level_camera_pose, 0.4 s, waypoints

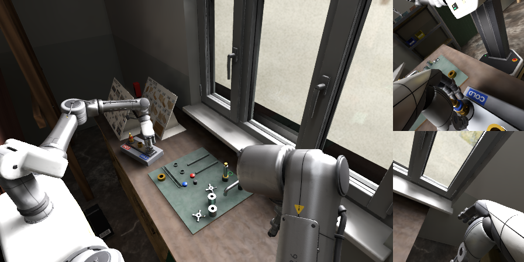R 194 466 308, 0 100 1, 96 0 27, 104, tips 9 -10 133, 25 112 135, 7 113 135, -11 113 131. L -319 826 1047, -1 100 0, -38 -1 92, 36, tips 14 -24 134, 26 -76 135, 7 -77 135, -11 -44 67. Base. Camera 1690, -3 57 82, 100 5 0
R548616327500600501596500527104t500500500i500500500m500500500r500500500 L420707512499600500462499592036t500500500i500500500m500500500r500500500 B500500500

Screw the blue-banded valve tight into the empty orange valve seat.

R549616327 L420706512500600500405500531036t500499500m500501501r500501503
